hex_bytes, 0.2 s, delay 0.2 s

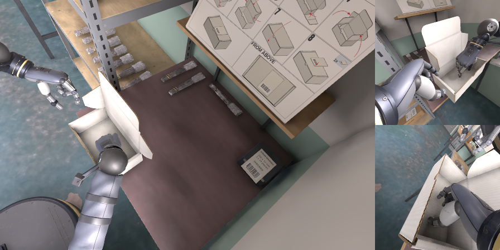R -186 730 247, 8 100 6, -59 0 81, 40, tips 16 9 124, 15 85 125, 6 43 74, -10 40 66, -21 39 59. L -324 606 375, 32 85 -42, -93 21 -30, 26, tips 15 -18 125, 16 -75 126, 6 -44 74, -10 -41 66, -22 -39 60. Base. Camera 1528, 11 88 46, 99 -13 0

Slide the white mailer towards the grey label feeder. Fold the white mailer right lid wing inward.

8008008008008008009DE8008008008008008008008008008008008008008008007F8806802800800800BA1800800800800800800800800800800800800800800800800800800
